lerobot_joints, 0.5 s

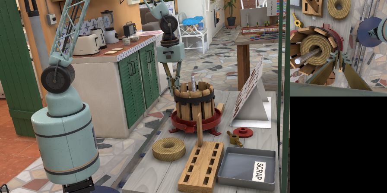R joints 17 23 129 0 28 -66, 565 -163 195, 0 0 -100, -76 65 0, 5. Torso joints 42. Base. Camera 13 -1497 690, 27 91 -33, 94 -32 -13
{"j1.pos": 16.9, "j2.pos": 23.5, "j3.pos": 128.7, "j4.pos": -0.3, "j5.pos": 27.9, "j6.pos": -66.1, "grip.pos": 3, "t1.pos": 42.0, "forward.pos": 0.0, "left.pos": 0.0, "turn_left.pos": 0.0}

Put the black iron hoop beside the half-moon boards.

{"j1.pos": 16.5, "j2.pos": 18.2, "j3.pos": 127.8, "j4.pos": -1.5, "j5.pos": 31.8, "j6.pos": -64.7, "grip.pos": 0, "t1.pos": 42.1, "forward.pos": 0.0, "left.pos": 0.0, "turn_left.pos": 0.0}
